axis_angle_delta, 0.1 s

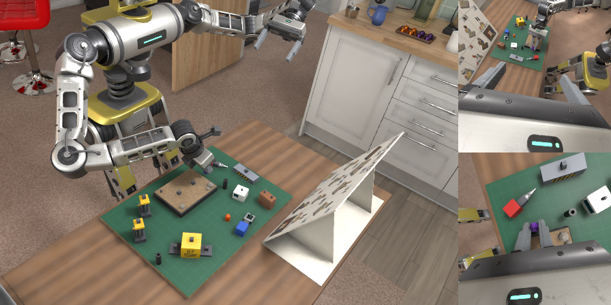R 397 -57 856, 6 47 -88, 99 -14 0, 17. L 384 271 1142, 3 -80 -59, -100 -4 0, 110. Base. Camera 920 -766 1666, -41 65 -64, 79 60 10

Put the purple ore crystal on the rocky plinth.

right position: -0.7 -2.9 2.9; rotation: -0.26 0.14 -0.96 0.1; gripper: 0.0
left position: 0.0 0.0 0.0
base: 0.0 0.0 0.0
